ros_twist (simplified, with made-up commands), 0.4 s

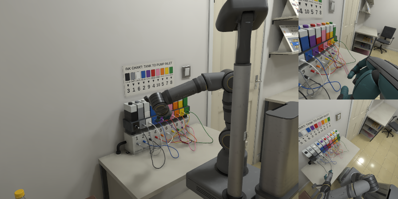R 356 171 294, 57 -2 -82, -3 -100 0, 11, tips 14 23 90, 14 56 92, 6 36 63. Base. Camera -465 825 696, 79 -56 -26, -59 -81 -5

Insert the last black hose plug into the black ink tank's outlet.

finished: true
